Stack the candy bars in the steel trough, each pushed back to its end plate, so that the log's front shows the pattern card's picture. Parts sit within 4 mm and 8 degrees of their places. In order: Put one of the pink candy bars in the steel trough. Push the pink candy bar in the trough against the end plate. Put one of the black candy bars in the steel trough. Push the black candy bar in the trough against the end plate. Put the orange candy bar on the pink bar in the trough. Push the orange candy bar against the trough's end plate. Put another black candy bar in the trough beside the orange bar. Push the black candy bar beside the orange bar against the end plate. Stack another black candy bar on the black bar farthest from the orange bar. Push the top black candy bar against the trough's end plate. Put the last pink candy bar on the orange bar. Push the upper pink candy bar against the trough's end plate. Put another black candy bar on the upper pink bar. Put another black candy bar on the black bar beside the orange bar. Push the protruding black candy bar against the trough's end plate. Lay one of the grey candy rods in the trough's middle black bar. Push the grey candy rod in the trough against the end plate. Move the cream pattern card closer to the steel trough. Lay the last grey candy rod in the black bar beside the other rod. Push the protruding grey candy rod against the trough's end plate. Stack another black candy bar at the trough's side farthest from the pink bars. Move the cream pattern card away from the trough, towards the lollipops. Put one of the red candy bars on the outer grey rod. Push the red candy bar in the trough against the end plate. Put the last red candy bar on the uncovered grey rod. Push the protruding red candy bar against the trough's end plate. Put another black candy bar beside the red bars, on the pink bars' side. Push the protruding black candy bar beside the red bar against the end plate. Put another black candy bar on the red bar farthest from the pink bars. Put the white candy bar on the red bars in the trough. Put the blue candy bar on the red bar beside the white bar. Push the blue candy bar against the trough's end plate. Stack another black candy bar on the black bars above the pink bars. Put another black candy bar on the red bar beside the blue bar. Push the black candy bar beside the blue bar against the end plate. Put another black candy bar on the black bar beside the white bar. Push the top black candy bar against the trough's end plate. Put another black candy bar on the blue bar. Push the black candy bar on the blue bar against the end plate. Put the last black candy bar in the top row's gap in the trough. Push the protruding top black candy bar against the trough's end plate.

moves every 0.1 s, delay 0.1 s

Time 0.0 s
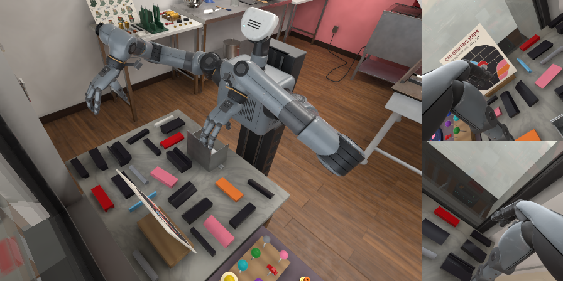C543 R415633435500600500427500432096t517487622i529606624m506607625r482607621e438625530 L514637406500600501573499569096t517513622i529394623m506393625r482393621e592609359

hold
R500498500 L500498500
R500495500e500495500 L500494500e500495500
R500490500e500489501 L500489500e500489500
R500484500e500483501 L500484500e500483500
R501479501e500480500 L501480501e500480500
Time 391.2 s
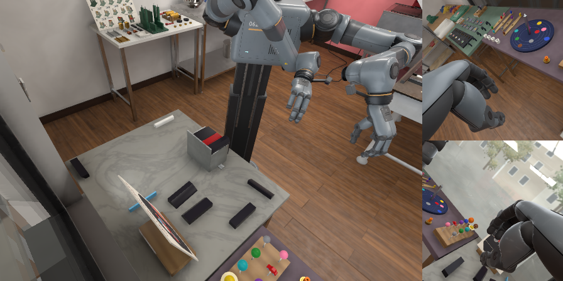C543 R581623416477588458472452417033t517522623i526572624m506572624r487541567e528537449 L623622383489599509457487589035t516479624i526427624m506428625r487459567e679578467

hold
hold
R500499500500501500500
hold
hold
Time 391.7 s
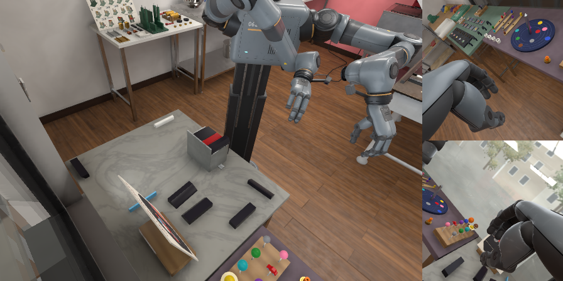C543 R580623416477588458471452417033t517522623i526572624m506572624r487541567e528537449 L622622382490599510457487589035t516479624i526427624m506428625r487459567e679578468

L500500500
hold
hold
hold
R500500500500495500500
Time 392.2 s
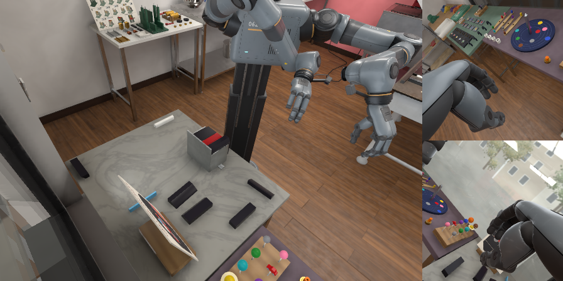C543 R580623416477588458471452417033t517522623i526572624m506572624r487541567e528537449 L622622382490599510457487589035t516479624i526427624m506428625r487459567e679578468

R499499500501490499500
R497499499501488499500
R496499499501486499500
R496499500501483498500
R495500500502482498500e475488504
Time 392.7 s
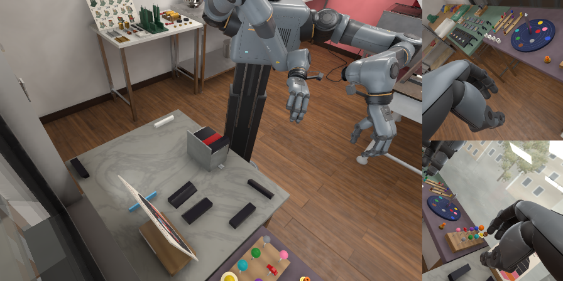C543 R580623416488589455489454412033t517522623i526572624m506572624r487541567e522533449 L622622382490599510457487589035t516479624i526427624m506428625r487459567e679578468

R495500500502482499500
R496500500502481499500
R495500501502481499500
R494500502502482499500e469495505
R494501501502482499500e469497506
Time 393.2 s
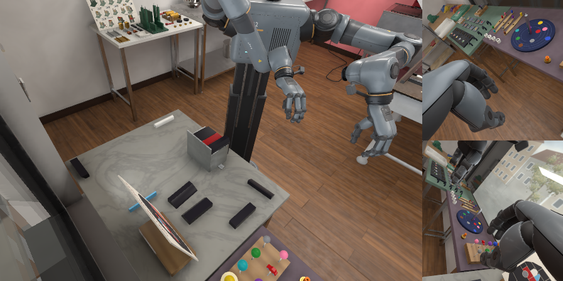C543 R578623416505590457520457412033t517522623i526572624m506572624r487541567e506529451 L622622382490599510457487589035t516479624i526427624m506428625r487459567e679578468

R494501502502481499500e460506503
R494501503502481499500e454514502
R493501503502481499500
R492501503503481499500
R492501503503481500500
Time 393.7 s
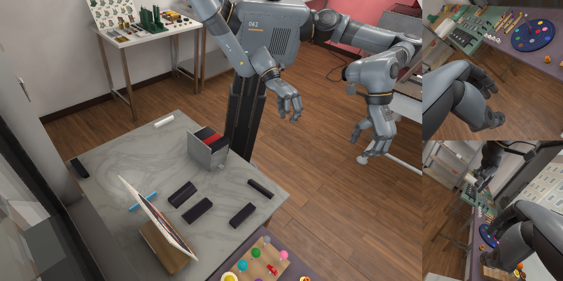C543 R575624418521592465549460423033t517522623i526572624m506572624r487541567e486532454 L622622382490599510457487589035t516479624i526427624m506428625r487459567e679578468

R492502504502482500500
R492502505502482500500
R492501505502482500500e471516512
R492502505502483500500
R492502505503484500500
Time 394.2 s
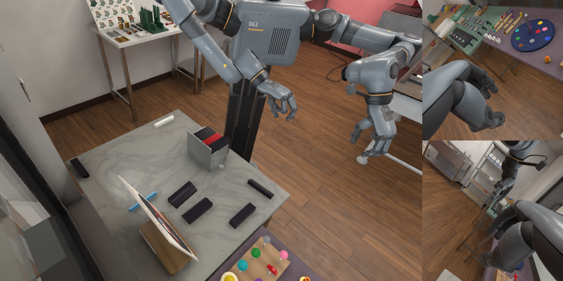C543 R571625422530593477573463443033t517522623i526572624m506572624r487541567e467539460 L622622382490599510457487589035t516479624i526427624m506428625r487459567e679578468

R492502505502485500500
R492502505502486500500
R493502506502487500500
R492503507502487501500
R491503507501486501500
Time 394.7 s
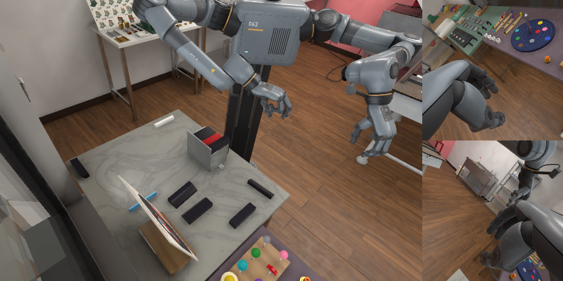C543 R566627425533594489587465464033t517522623i526572624m506572624r487541567e454555466 L622622382490599510457487589035t516479624i526427624m506428625r487459567e679578468

R489503508501483500500e487533510
R488505511502481501500e489528508
R486506512502481501500e494517505
R486506513502481501500e496510503
R485506513502482502500e499507501
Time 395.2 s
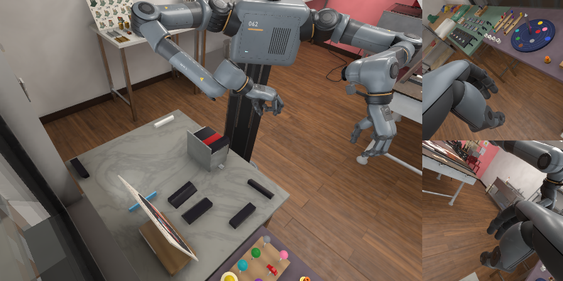C543 R559629431533595503594468494033t517522623i526572624m506572624r487541567e448569470 L622622382490599509457487589035t516479624i526427624m506428625r487459567e679578468

R485507513501483502500
R491504508501489501500
hold
hold
hold
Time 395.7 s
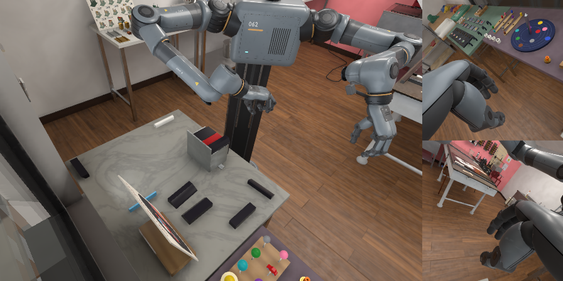C543 R554632436529595511594469513033t517522623i526572624m506572624r487541567e448572470 L622622382490599510457487589035t516479624i526427624m506428625r487459567e679578468

R492504507500492501500
R484507515500484502500
R481509517501482502500
R479510518501481502500
R478510519501481502500
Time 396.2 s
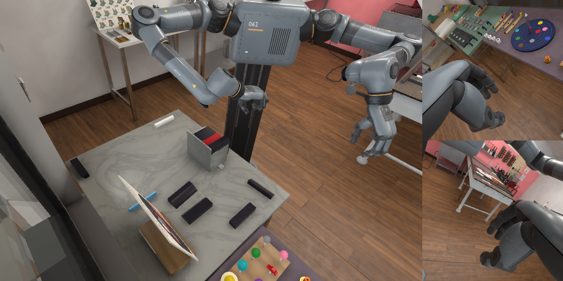C543 R547635442524596517590471533033t517522623i526572624m506572624r487541567e448572471 L622622382490599510457487589035t516479624i526427624m506428625r487459567e679578468

R478511520500481503500
R477512521500481503500
R476512522500481503500
R474513524500481503500
R472514525500481502500
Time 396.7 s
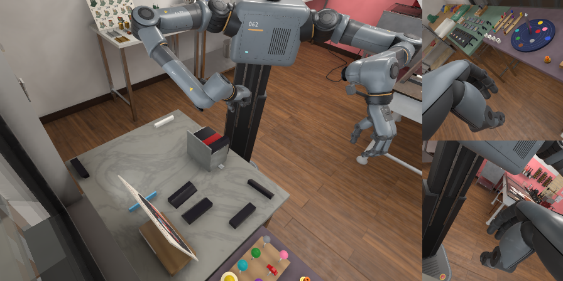C543 R534641454512596524573475563033t517522623i526572624m506572624r487541567e447573471 L622622382490599510457487589035t516479624i526427624m506428625r487459567e679578468

R472515526500481502500
R471516527499481503500
R469517527499481503500
R468518528500481503500
R466519530499481502500e495495510
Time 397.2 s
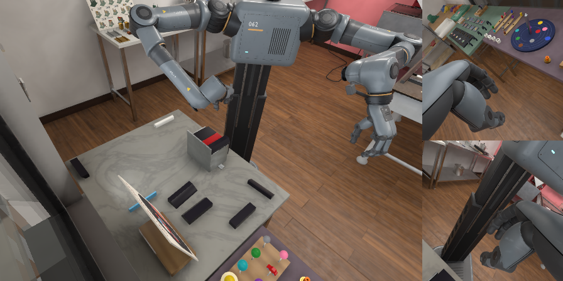C543 R517650469500597525547478586033t517522623i526572624m506572624r487541567e445573475 L622622382490599510457487589035t516479624i526427624m506428625r487459567e679578468

R465520530499481502500
R465520531499481502500
R464522532499481502500
R463523531498481502500
R462523531498481502500
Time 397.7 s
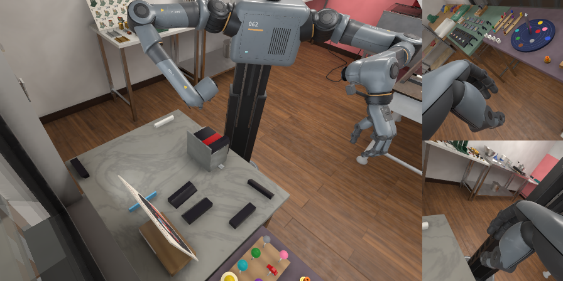C543 R497662485488597521514481597033t517522623i526572624m506572624r487541567e441572482 L622622382490599510457487589035t516479624i526427624m506428625r487459567e679578468

R462524531498481502500
R463524531498482502500
R464525530498482501500
R464526529498481501500
R466526526498481501500
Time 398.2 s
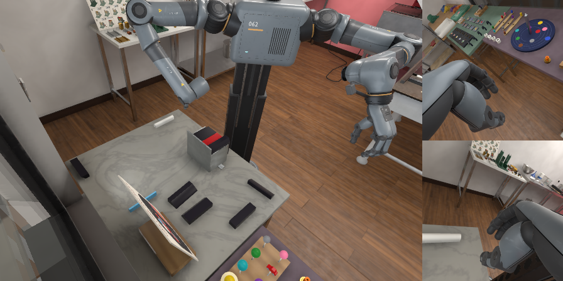C543 R475675502480597511479485597033t517522623i526572624m506572624r487541567e438572491 L622622383490599510457487589035t516479624i526427624m506428625r487459567e679578468

R468526524498481501500
R472525521497481501500e500507500
R475524517497481501500
R481522512498482500500
R487519508498484500500
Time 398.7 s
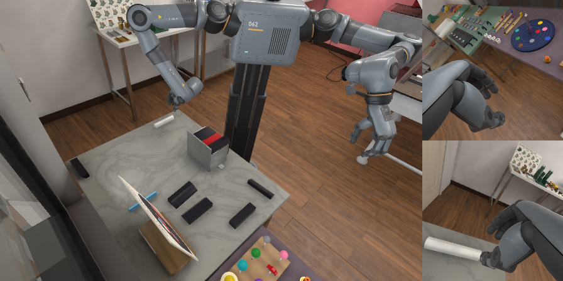C543 R459689513477597499446488583033t517522623i526572624m506572624r487541567e437576493 L622622383490599510457487589035t516479624i526427624m506428625r487459567e679578468

R492515504498486500500
R496512501499489500500
R499506500500494501500
hold
hold
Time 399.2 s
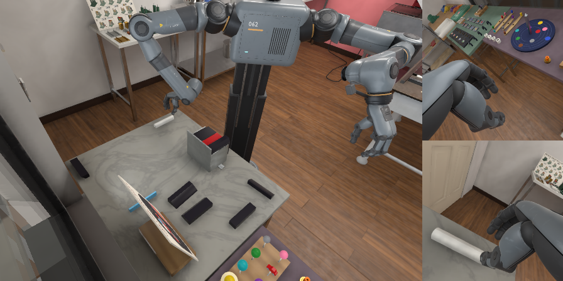C543 R456695514478597493430489571033t517522623i526572624m506572624r487541567e438582491 L622622382490599510457487589035t516479624i526427624m506428625r487459567e679578468

R501509500499500499500
R501518501
R500520501
R501519500t500502500i500498500m500498500
R501515500t500505500i500496500m500496500
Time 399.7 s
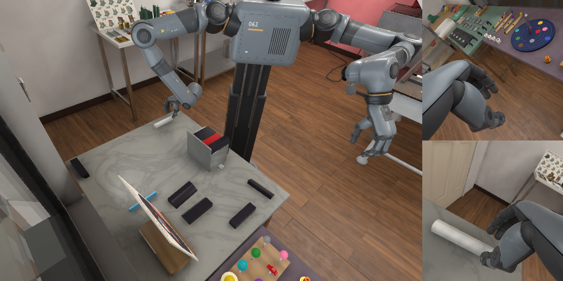C543 R457702514478597492430490571033t517522623i526572624m506572624r487541567e440588489 L622622383490599510457487589035t516479624i526427624m506428625r487459567e679578468

R501511500m500496500
R500506500t500504500i500496500m500496500
Rt500504500i500496500m500496500
Ri500496500m500496500
Rt500503500i500496500m500496500
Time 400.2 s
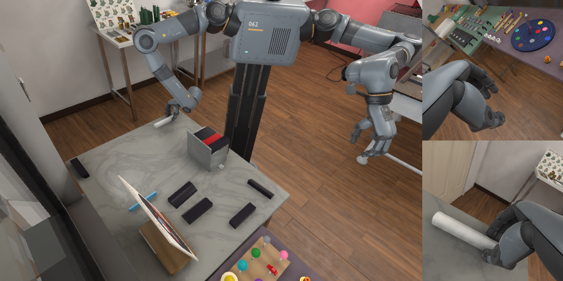C543 R457707514478597492430490571021t517528623i525566624m506566624r487541567e441592487 L622622383490599510457487589035t516479624i526427624m506428625r487459567e679578468

Rt500504500i500496500m500496500
Rt500499500i500496500m500500501
Rt500501500i500501500m500499500
Rt501512497i500496499m500495498r500500499
Rt502523492i499491496m500490495r500500497
Rt503529488i499486495m500486493
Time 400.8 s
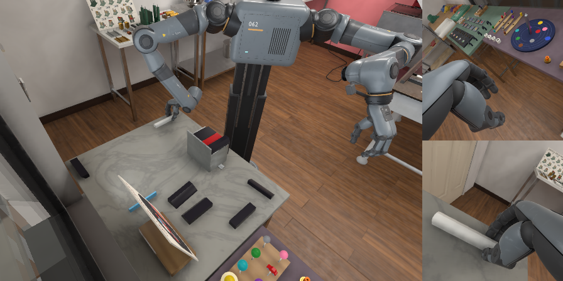C543 R457707514479597492430490571017t517529624i525563625m506563625r487541567e441592487 L622622382490599510457487589035t516479624i526427624m506428625r487459567e679578468

Rt503527489i499486495r500500497
Rt503527489i499485495m500486494r500500497
R501498500r500500497
R502489500r500500497
R504479498
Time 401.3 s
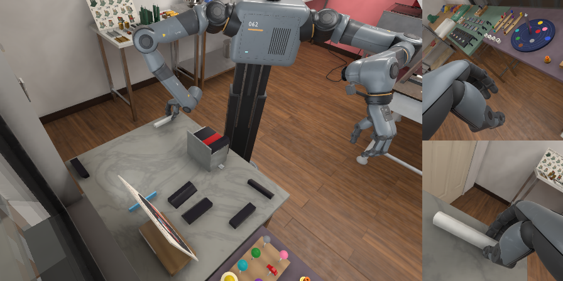C543 R457706514479597492430490571014t517532623i525562624m506563624r487541561e441592487 L622622382490599510457487589035t516479624i526427624m506428625r487459567e679578468

R512475491r500501497
R522474483
R530475477
R535476473t504527489r500501498
R537478471e512505476
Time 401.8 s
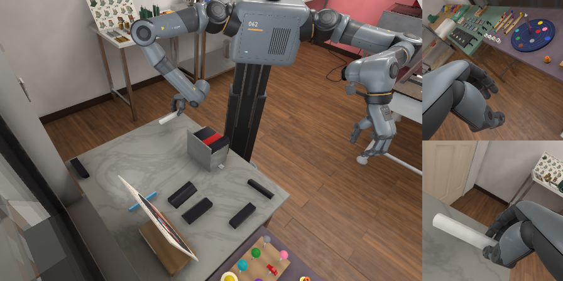C543 R468692506479597492430490571014t517532623i525562624m506563624r487542558e441586486 L622622383490599509457487589035t516479624i526427624m506428625r487459567e679578468

R538480470e515507472
R539481469500501501500
R539483470
R540484469
R540486469
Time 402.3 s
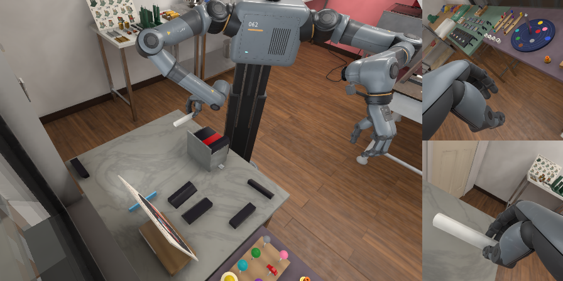C543 R489681489478597493431489572014t517532623i525562624m506563624r486542557e449590471 L622622382490599510457487589035t516479624i526427624m506428625r487459567e679578468

R540487469
R540489470e531504470
R541490469e537497466
R540493469e540492467
R539495471e538493473
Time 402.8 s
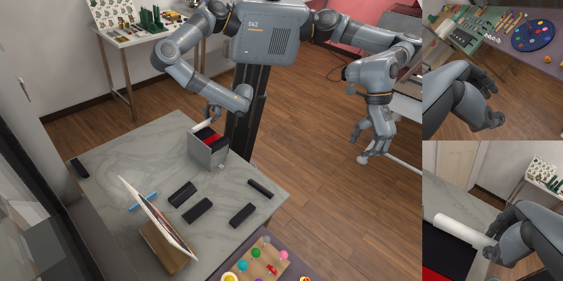C543 R512675472477597493431489572014t517532623i525562624m506563624r486542557e465593455 L622622383490599510457487589035t516479624i526427624m506428625r487459567e679578468

R535497473e536491478
R528502477500501499500e530495485
R520505482
R510504490
R503501497
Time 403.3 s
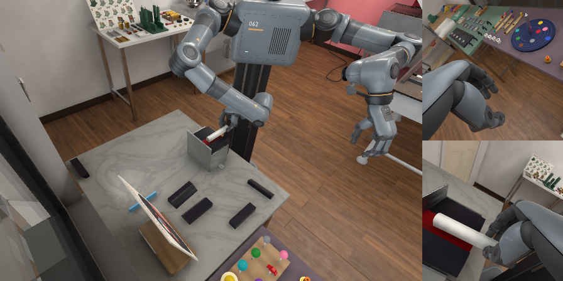C543 R527675459478597494432489573014t517532623i525562624m506563624r486542557e483591444 L623622382490599510457487589035t516479624i526427624m506428625r487459567e679578468

hold
hold
hold
hold
R501503499498500502500
R503507497496500504500
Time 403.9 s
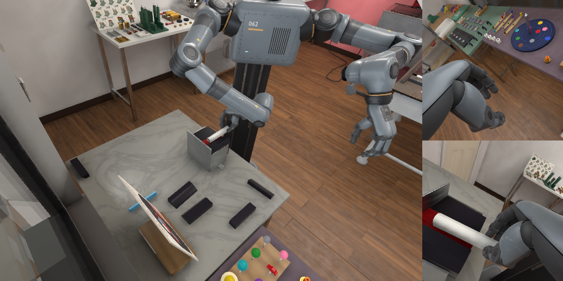C543 R528676459478597493432490572014t517532623i525562624m506563624r486542557e484591444 L622622382490599510457487589035t516479624i526427624m506428625r487459567e679578468

R504508497
R504507496499499502500
R502505498
R501503499
hold
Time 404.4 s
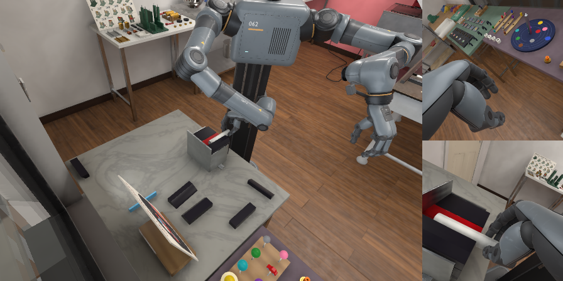C543 R529679457474596490432489572014t517532623i525562624m506563624r486542557e489594443 L622622382490599510457487589035t516479624i526427624m506428625r487459567e679578468

R500500500
hold
hold
Rt502514496i499492498m500493498
R500501500t499500500i500499500m500499500
Rt500499500i500501500m500501500
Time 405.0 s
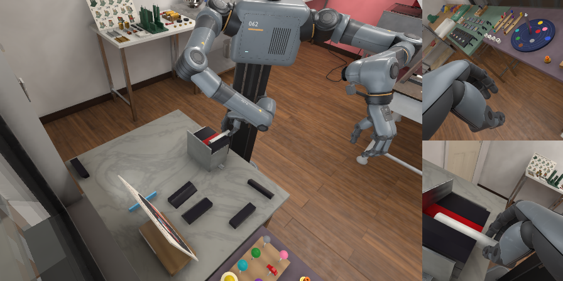C543 R529680457474596490432489572015t517532623i525562625m506563625r486542557e489594443 L622622382490599510457487589035t516479624i526427624m506428625r487459567e679578468

Rt500499500i500502500m500501500
Rt500499499m500502499
Rt500498500i500503500m500503500
Rt500496500i500504500m500504500
Rm500503500
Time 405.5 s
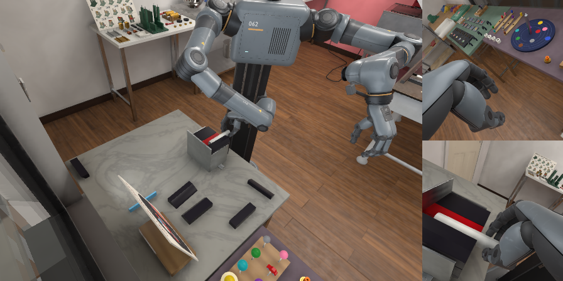C543 R529680457474596490432489572021t517529623i525566625m506566624r486542557e489594443 L622622382490599510457487589035t516479624i526427624m506428625r487459567e679578468

Rm500501500r500499504
Rr500498506
Rr500498508
hold
Rr500500504
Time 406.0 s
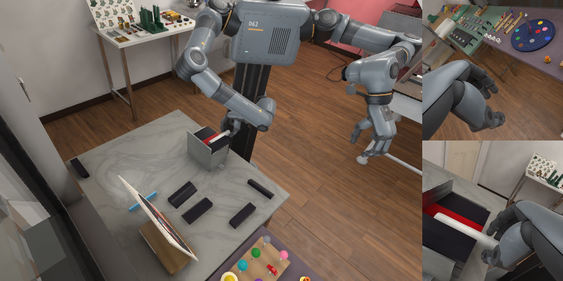C543 R529680457474596490432489572026t517526623i525568625m506568625r487540563e489594443 L622622382490599510457487589035t516479624i526427624m506428625r487459567e679578468

hold
R503500504
R510500511r500500501
R516500515
R517500515
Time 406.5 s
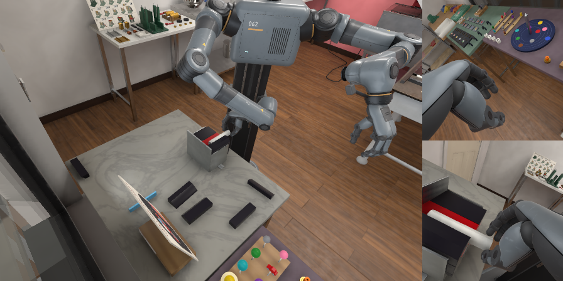C543 R532680460474596490432489572026t517526623i525568625m506568625r487540566e491595443 L622622382490599510457487589035t516479624i526427624m506428625r487459567e679578468

R514500511
R510501504
R507503499
R506504496
R504503494
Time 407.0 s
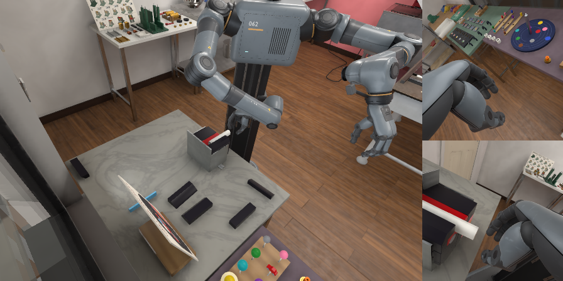C543 R539681463474596490432489572026t517526623i525568625m506568625r487540567e497598443 L622622382490599510457487589035t516479624i526427624m506428625r487459567e679578468

R501502494
R496501493
R490500489
R486500486
R484500485
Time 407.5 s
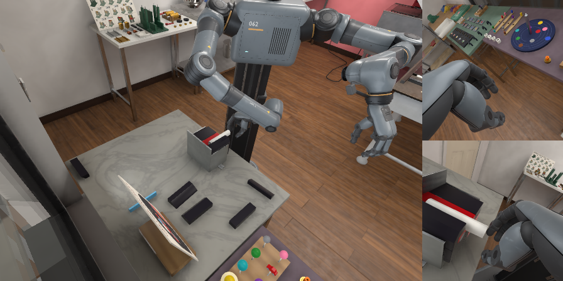C543 R537682458474596490432489572026t517526623i525568625m506568625r487540567e496597443 L622622383490599510457487589035t516479624i526427624m506428625r487459567e679578468

R485500487
R489500490
R494500494
hold
R502498502
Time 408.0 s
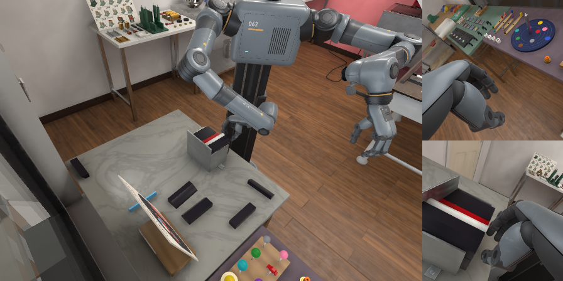C543 R531682453474596490432489572026t517526623i525568625m506568625r487540567e491595443 L622622382490599510457487589035t516479624i526427624m506428625r487459567e679578468

R507494507
R509488509
R507482507e505484494
R505484505e505483494
R502492502e502490497
